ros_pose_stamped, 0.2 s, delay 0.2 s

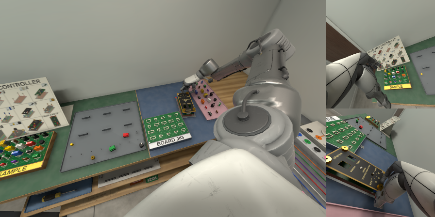R 519 -615 57, 1 -1 -100, 64 77 0, 14, tips 16 29 122, 18 73 124, 7 47 80, -10 43 71. L 580 344 418, 0 0 -100, -100 0 0, 104, tips 9 10 133, 25 -112 135, 6 -113 135, -11 -113 131. Base. Head -39 48. Camera 116 -51 642, 51 -42 -75, -63 -77 0
right_pose: {position: {x: 0.5192, y: -0.6151, z: 0.0569}, orientation: {x: 0.338, y: 0.941, z: -0.002, w: 0.005}}
right_gripper: {position: 0.0144}
right_thumb: {thumb_x: 0.0162, thumb_y: 0.0291, thumb_z: 0.1222}
right_index: {index_x: 0.0175, index_y: 0.0726, index_z: 0.1237}
right_middle: {middle_x: 0.0071, middle_y: 0.0469, middle_z: 0.0797}
right_ring: {ring_x: -0.0104, ring_y: 0.0431, ring_z: 0.0711}
left_pose: {position: {x: 0.5796, y: 0.3439, z: 0.4175}, orientation: {x: 0.707, y: -0.707, z: -0.001, w: 0.001}}
left_gripper: {position: 0.1037}
left_thumb: {thumb_x: 0.0088, thumb_y: 0.0099, thumb_z: 0.1331}
left_index: {index_x: 0.0249, index_y: -0.1125, index_z: 0.1348}
left_middle: {middle_x: 0.0065, middle_y: -0.1126, middle_z: 0.1353}
left_ring: {ring_x: -0.0114, ring_y: -0.1133, ring_z: 0.1313}
base: {forward: 0.0000, left: 0.0000, turn_left: 0.000}
head: {pan: -0.686, tilt: 0.844}

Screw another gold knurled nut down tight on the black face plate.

right_pose: {position: {x: 0.5189, y: -0.6144, z: 0.0566}, orientation: {x: -0.081, y: 0.997, z: -0.001, w: -0.001}}
right_thumb: {thumb_x: 0.0159, thumb_y: 0.0289, thumb_z: 0.1222}
right_index: {index_x: 0.0173, index_y: 0.0725, index_z: 0.1229}
right_middle: {middle_x: 0.0071, middle_y: 0.0467, middle_z: 0.0793}
right_ring: {ring_x: -0.0104, ring_y: 0.0431, ring_z: 0.0712}
left_pose: {position: {x: 0.5794, y: 0.3438, z: 0.4175}, orientation: {x: 0.707, y: -0.707, z: -0.001, w: 0.002}}
base: {forward: 0.0000, left: 0.0000, turn_left: 0.001}
head: {pan: -0.684, tilt: 0.844}
